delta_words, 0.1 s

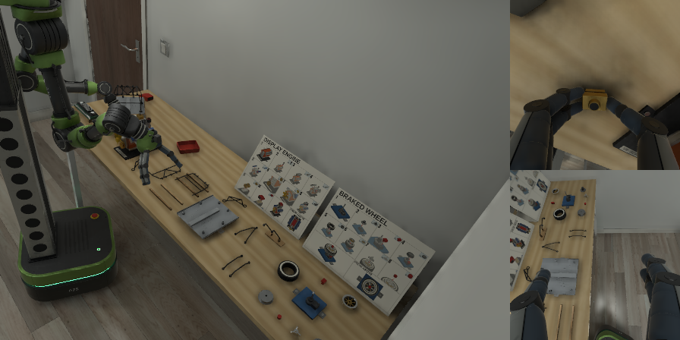R -195 813 1001, 50 77 -40, -62 0 -78, 126, tips 0 -75 146, 12 74 147, -12 74 147. L -577 1129 1690, -2 100 -9, 97 0 -24, 29, tips 0 23 144, 12 -24 146, -12 -23 147. Base. Camera 1153, 10 60 80, 99 -16 0

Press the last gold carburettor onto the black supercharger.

R right 0t500500500i500500500m500500500 L up 19 tipaway 0 close 15t500485495i500513497m500514496 B500500500
